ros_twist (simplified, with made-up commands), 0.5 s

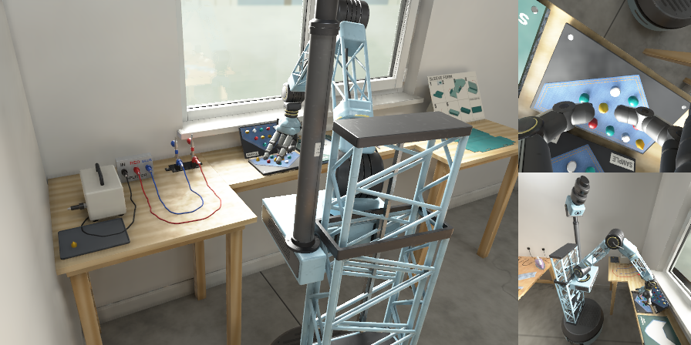R 695 -63 50, -2 5 -100, -61 79 5, 24, tips 0 -25 158, 30 122 159, 0 23 160, -30 124 157. Base. Camera -785 579 773, 84 -29 -46, -31 -95 3

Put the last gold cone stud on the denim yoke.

twist: {linear: {x: -0.124, y: 0.177, z: 0.012}, angular: {x: -0.07, y: -0.46, z: 0.21}}
gripper: {position: 0.025}
thumb: {thumb_x: 0.000, thumb_y: 0.000, thumb_z: 0.000}
index: {index_x: 0.000, index_y: 0.000, index_z: 0.000}
middle: {middle_x: 0.000, middle_y: 0.000, middle_z: 0.000}
ring: {ring_x: 0.000, ring_y: 0.000, ring_z: 0.000}
cmd_vel: {linear: {x: 0.000, y: 0.000}, angular: {z: 0.000}}
